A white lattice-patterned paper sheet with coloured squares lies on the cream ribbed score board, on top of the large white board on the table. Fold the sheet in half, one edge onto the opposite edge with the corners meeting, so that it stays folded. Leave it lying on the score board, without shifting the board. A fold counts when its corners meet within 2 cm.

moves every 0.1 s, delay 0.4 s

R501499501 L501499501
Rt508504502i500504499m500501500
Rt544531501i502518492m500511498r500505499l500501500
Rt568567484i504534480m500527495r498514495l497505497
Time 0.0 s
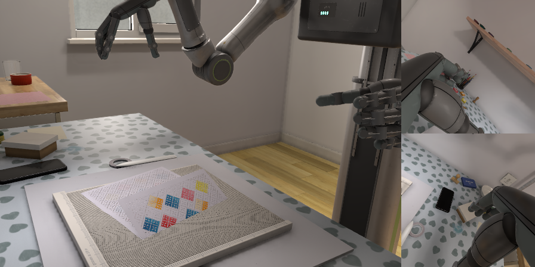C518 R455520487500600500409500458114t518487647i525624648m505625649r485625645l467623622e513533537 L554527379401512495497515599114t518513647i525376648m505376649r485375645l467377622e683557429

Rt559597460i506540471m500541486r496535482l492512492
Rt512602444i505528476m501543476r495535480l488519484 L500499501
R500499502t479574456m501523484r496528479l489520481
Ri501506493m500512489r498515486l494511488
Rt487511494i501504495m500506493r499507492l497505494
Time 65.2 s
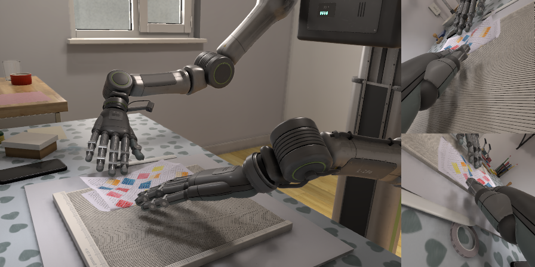C518 R450592455490596474524477406034t566624588i531668619m505683621r479672616l453646601e514535539 L503592390479598505588521458035t566376589i531330616m505317621r479328615l452353601e614553405

R504503496 Lm500503503
R505501493i502503496 L501503500i501501501
R507500492i502502496 Li501502502m500505505
R508499491i502502496
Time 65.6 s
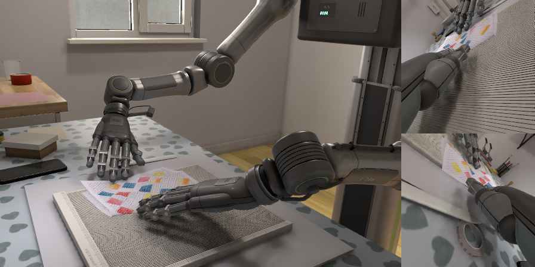C518 R451594454490596473523476406035t566624588i530669617m505683621r479672616l453646601e514535538 L504595390478597505588522458037t566376589i531328614m505315618r479328615l452353601e615553405

R508498491i503503494 Li500502503m499506506
R506498493i503504493 Lm499506507
Ri503505491 Li500503503
Ri502506490 Lm500506508
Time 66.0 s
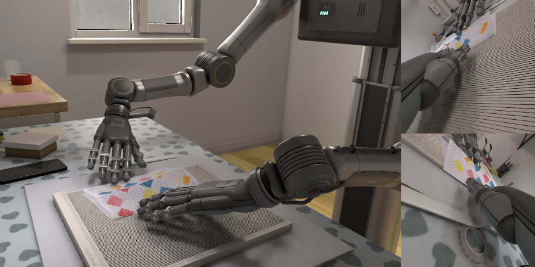C518 R452595452490596473523476406035t566624588i531670616m505683621r479672616l453646601e515535537 L504595390477597506588523459037t566376589i532328614m505315618r479328615l452353601e615553405

Ri502506489 Li501503503m500507508
R501499501i500504494 Lm500507508
Ri499500500 Li501502503
Ri498498502 Lm500507508
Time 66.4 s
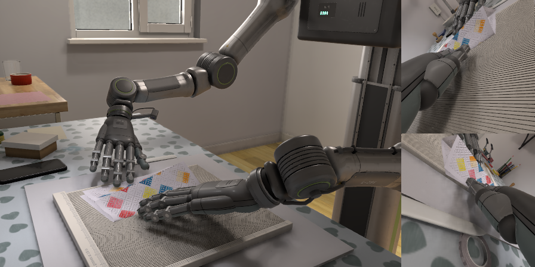C518 R454595450490596474523477406037t566624588i533674611m505683621r479672616l453646601e516535536 L504595390477597506588524459036t566376589i532329614m505316619r479328615l452353601e615553405

R499497502i499499502m500499500 Lm500508508
R496491504
R491488507 Lm500508509
R487489509i500499501
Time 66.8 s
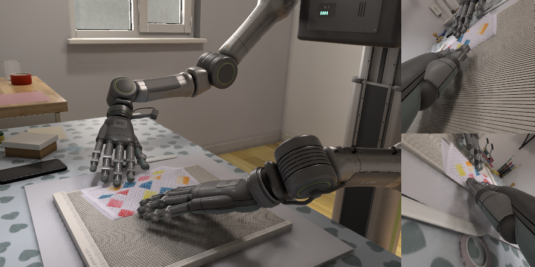C518 R454595450490596474524477406036t566624588i532672614m505683621r479672616l453646601e516536536 L504595390476597506588524459036t566376589i532329615m505316620r479328615l452353601e615553405

R486496510m500501500 Lm500508509
R490505508i500498502 Li500502502
R494511506i500498502
R498512503
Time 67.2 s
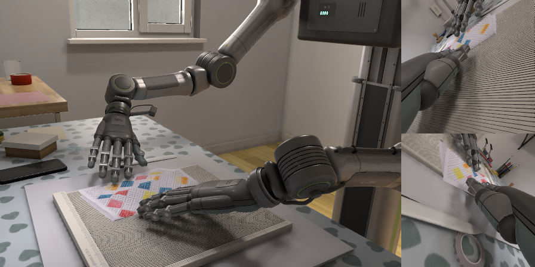C518 R450592452490596474524477406036t566624588i532673613m505682621r479672616l453646601e514534537 L504595390476597506588524459035t566376589i532329616m505317620r479328615l452353601e615553405

R500510501 Lm500508509
R503506498
R505504496m500499500 Lm500509509
R506502493 Li500501501
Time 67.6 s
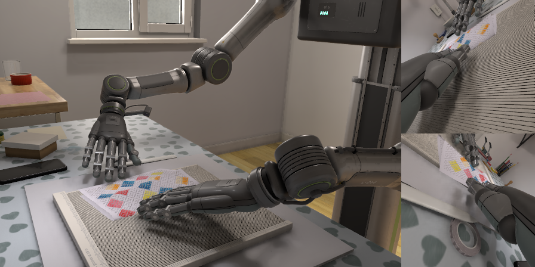C518 R448595453490596474524477406036t566624588i532671614m505683621r479672616l453646601e511531537 L504595390476597506588524459035t566376589i532330616m505317621r479328615l452353601e615553405

R507502492i500498503
R508500492i500497503m501499501
R508500493i501497504m501498502
R506500495
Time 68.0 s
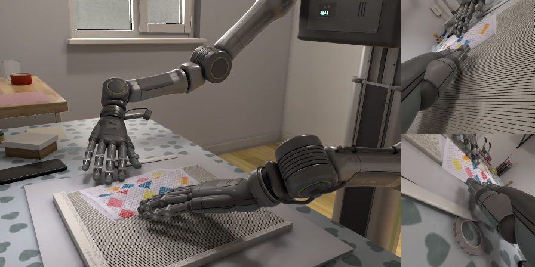C518 R449596452490596473524476406037t566624588i531672613m505683620r479672616l453646601e511531536 L504595390476597506588524459035t566376589i532330616m505317621r479328615l452353601e615553405

Ri502497503 Li500500501
Rm501499502 Li500500501
Li499500500
Li500499498
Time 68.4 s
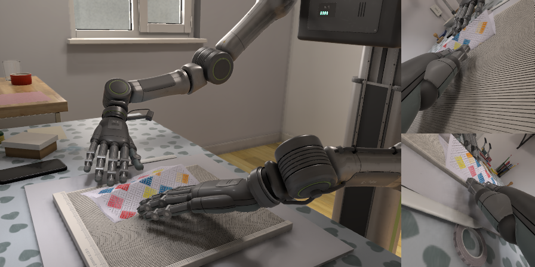C518 R451595450490596473523475406036t566624588i531671615m505682621r479672616l453646601e513532535 L504595390476597506588524459035t566376589i532330616m505317621r479328615l452353601e615553405

Li500498497
Ri502498503 Li500499498m501509509
Li500499497
R503501499 Li500499497
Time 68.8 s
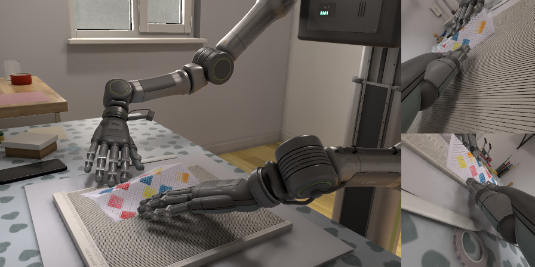C518 R451595449490596473523475406035t566624588i531671615m505682622r479672616l453646601e513532534 L504595390476597506588524459035t566376589i532330617m505318621r479328615l452353601e615553405

R505500497i502497503 Li500498496
R508500494 Li500498496m502508509
R509499493m500500499 Li500498495
R509499493 Li500496493
R509498493m500501499 Li501495491
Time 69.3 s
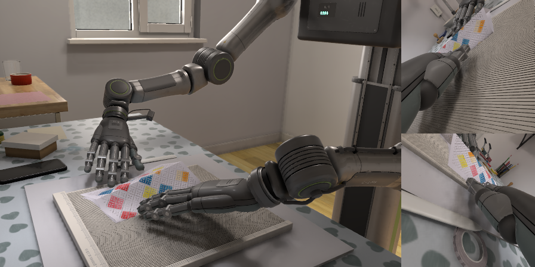C518 R451595449490596473523475406035t566624588i532671615m505682622r479672616l453646601e513532534 L504595390476597506588525459034t566376589i532330617m505318621r479328615l452353601e615553405

R509498492 Li500499498
R509497492i502499501 Li500502504
R508498494 Li500503505
Ri501500500 Li500503504
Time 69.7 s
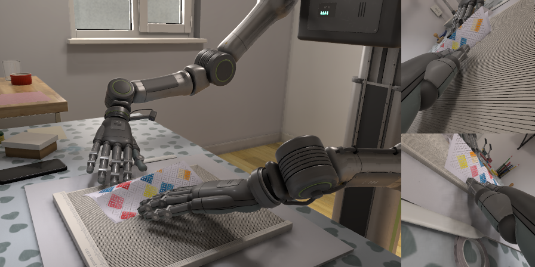C518 R454595447490596473523476406035t566624588i532670616m505682621r479672616l453646601e515533533 L504595389476597506588524459037t566376589i532326610m505317621r479328615l452353601e615553405

Ri501501499 Li500502503
hold
Ri500501499 Li500502503
Ri500501499 Lm501509509
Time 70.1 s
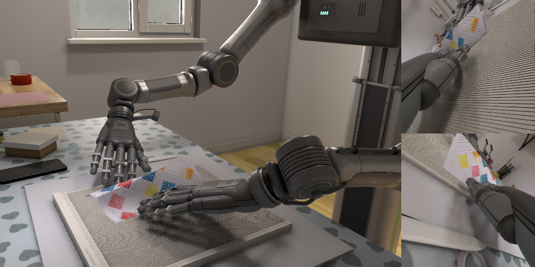C518 R456594444490596474523476406035t566624588i533669617m505683621r479672616l453646601e517534532 L504595389476597506588525459036t566376589i532328613m505317621r479328615l452353601e615553405

R500499501
R498497504i500501499m499499501
R494495507i500501499
R491492511i500501499m500498502
R489489515i500501499
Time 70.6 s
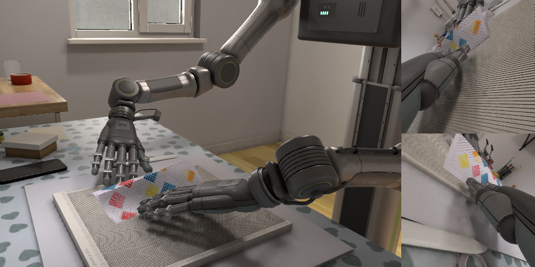C518 R456594444490596474523476406035t566624588i532670616m505683620r479672616l453646601e517535532 L504595389476597506588525459035t566376589i532329615m505318622r479328615l452353601e615553405

R487484517 Li499502502
R485479519m500501500
R483474520m500501499
R482470521 Li500501501
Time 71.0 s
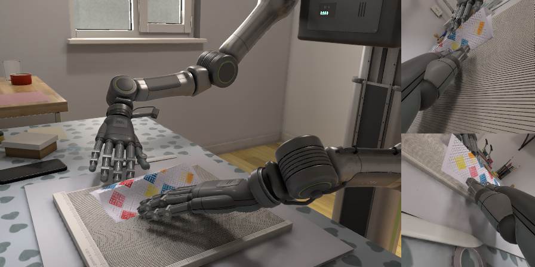C518 R453591448490596474524477406035t566624588i532671615m505682622r479672616l453646601e515534534 L504595389476597506588525459035t566376589i532329615m505318621r479328615l452353601e615553405

R481468521
R480468521m500499500
R482473517m500499500
R486479513m500504495 Lm500508508
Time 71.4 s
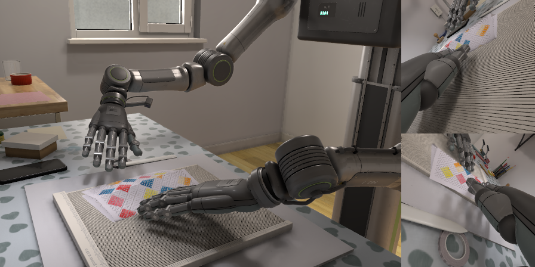C518 R448584453490596474524477406035t566624588i532671615m505680624r479672616l453646601e512533538 L504595390476597506588525459035t566376589i531330616m505318621r479328615l452353601e615553405

R492487508
Li501500500
hold
Rm500504495
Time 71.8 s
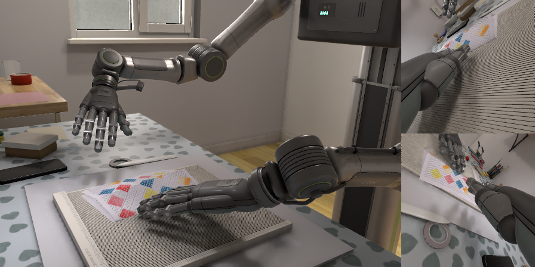C518 R442575459490596474524477406032t566624588i532671615m505676629r479672616l453646601e507530542 L504595390476597506588525459035t566376589i531330616m505318621r479328615l452353601e615553405

Rm500499500
Rm500504495
L502500500m501508509
Rm500506493 L502496500
L501490500
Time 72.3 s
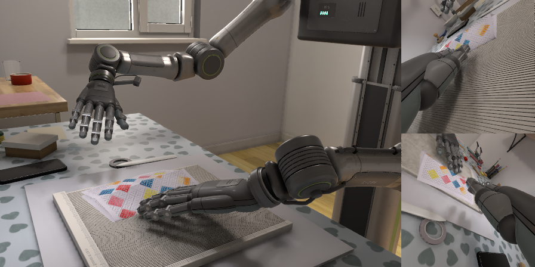C518 R441574460490596474524477406034t566624588i532671615m505679626r479672616l453646601e506529543 L504595390476597506588524459035t566376589i532329615m505317621r479328615l452353601e615553405

Rm500499500 L501484500m500508508
R501499501 L501478500m500506506
Rm500499500 L501473500m500502502
Rm500506492 L504469499500498499500i499500500m500499499
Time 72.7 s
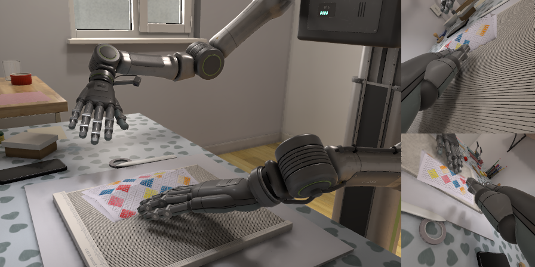C518 R440574460490596474524477406034t566624588i532671615m505680625r479672616l453646601e506529543 L504594389477597506588523459034t566376589i532330616m506320624r479328615l452353601e615553404

L509466498500495500500m500494494
L516465496500492500500m499494493
L522466495500489500500m499495494
L525471494500488500500
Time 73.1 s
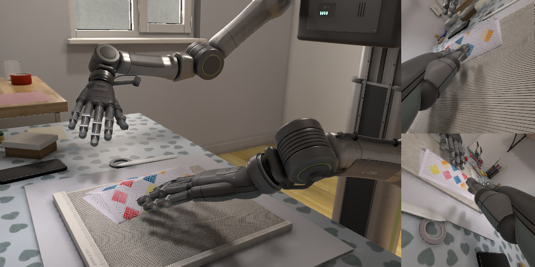C518 R440574460490596474524477406032t566624588i532671615m505675630r479672616l453646601e506529543 L504586389479598505589522459031t566376589i532330616m506324629r479328615l452353601e615552402

L524478493500489500500m500499499
Rm500499500 L517486495500492500500
Rm500504495 L510493497
hold
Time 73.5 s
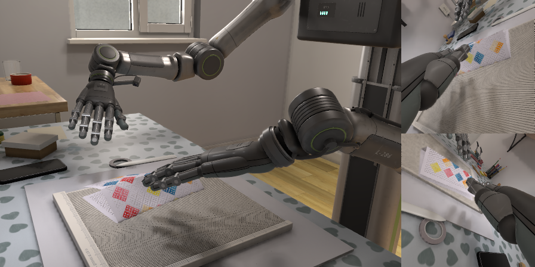C518 R440574460490596474524477406034t566624588i532671615m505679626r479672616l453646601e506529543 L510576387478598503592522468034t566376589i531330616m505318622r479328615l452353601e622552399

hold
hold
hold
Rm500499500
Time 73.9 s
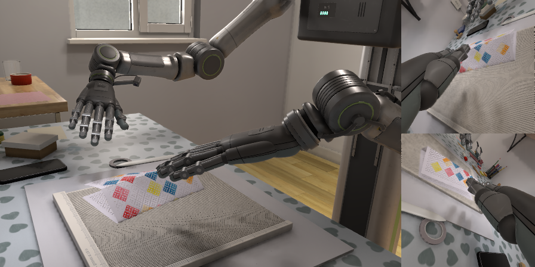C518 R440574460490596474524477406034t566624588i532671615m505678627r479672616l453646601e506529543 L515572385478598501595522476035t566376589i531330616m505318621r479328615l452353601e627552398

hold
Rm500504495
hold
L494500502
